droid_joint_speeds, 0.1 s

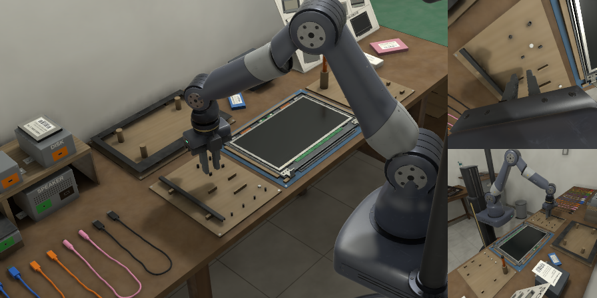R joints -15 42 80 -1 58 38, 532 125 861, 0 -1 -100, -38 -92 1, 20. Torso joints 440. Camera -263 1010 1816, 51 -61 -60, -80 -60 -7

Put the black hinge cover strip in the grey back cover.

[-0.39, 0.16, -0.23, 0.03, 0.01, -0.27, 0.82, 0.000]
